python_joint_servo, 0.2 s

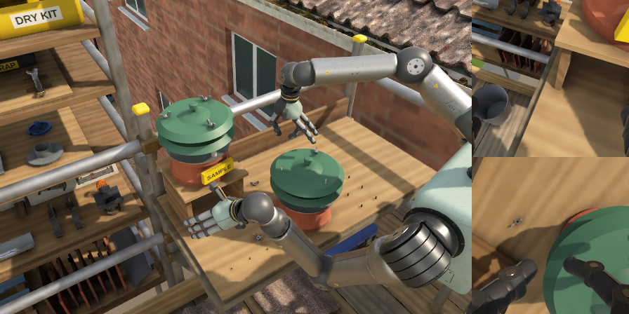R joints 133 -11 -140 60 -58 59 -48, 643 -2 286, 8 -2 -100, -88 -47 -6, 23, tips 0 -21 145, 23 102 129, 0 20 147, -23 103 129. L joints 30 -4 28 131 7 -109 60, 571 402 240, 77 7 -64, 9 -100 0, 126, tips 0 76 145, 23 -74 146, 0 -74 147, -23 -74 146. Torso joints 642. Base. Camera -40 822 1052, 58 -51 -63, -68 -74 -4
right.servo_j([2.315, -0.184, -2.435, 1.049, -1.015, 1.025, -0.835])
right.gripper.move(0.023)
right.move_thumb(0.000, -0.021, 0.145)
right.move_index(0.023, 0.102, 0.129)
right.move_middle(0.000, 0.020, 0.147)
right.move_ring(-0.023, 0.103, 0.129)
left.servo_j([0.520, -0.070, 0.480, 2.284, 0.128, -1.899, 1.039])
left.gripper.move(0.126)
left.move_thumb(0.000, 0.076, 0.145)
left.move_index(0.023, -0.074, 0.146)
left.move_middle(0.000, -0.074, 0.147)
left.move_ring(-0.023, -0.074, 0.146)
torso.move(0.642)
base.move(0.000, 0.000, 0.000)

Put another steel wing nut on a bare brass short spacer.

right.servo_j([2.280, -0.241, -2.516, 0.961, -0.899, 1.058, -0.988])
right.gripper.move(0.024)
right.move_thumb(0.000, -0.022, 0.145)
right.move_ring(-0.023, 0.104, 0.129)
left.move_thumb(0.000, 0.075, 0.145)
left.move_index(0.023, -0.074, 0.147)
left.move_middle(0.000, -0.075, 0.146)
left.move_ring(-0.023, -0.074, 0.147)
